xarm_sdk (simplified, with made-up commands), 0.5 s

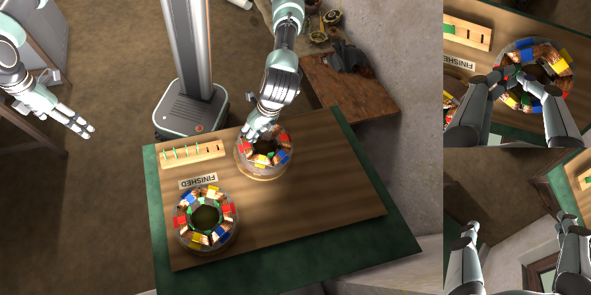R 626 -19 220, 0 0 -100, 0 100 0, 126, tips 0 -75 146, 12 74 147, -12 74 147. L 437 476 132, -1 -11 -99, -73 68 -7, 0, tips 0 7 145, 12 -11 146, -12 -6 146. Base. Camera 807 503 756, -43 -15 -89, -34 94 0
right.set_servo_cartesian([626.0, -19.1, 220.1, -179.9, -0.1, 180.0])
right.set_gripper_position(850)
right.move_thumb(0.0, -74.9, 145.6)
right.move_index(11.5, 73.7, 146.7)
right.move_middle(-11.5, 73.7, 146.7)
left.set_servo_cartesian([436.8, 476.4, 131.9, -176.1, -4.8, -133.3])
left.set_gripper_position(0)
left.move_thumb(0.0, 7.0, 145.3)
left.move_index(11.5, -10.8, 146.4)
left.move_middle(-11.5, -5.8, 145.6)
base.move(0.0, 0.0, 0.0)

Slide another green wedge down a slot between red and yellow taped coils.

right.set_servo_cartesian([625.9, -19.1, 219.9, -179.8, -0.1, 180.0])
right.move_index(11.5, 73.6, 146.8)
right.move_middle(-11.5, 73.6, 146.8)
left.set_servo_cartesian([466.7, 409.9, 159.7, -175.4, -5.0, -120.3])
left.set_gripper_position(130)
left.move_thumb(0.0, 19.5, 145.3)
left.move_index(11.5, -17.4, 146.4)
left.move_middle(-11.5, -16.3, 146.6)
base.move(0.0, 0.1, 0.0)
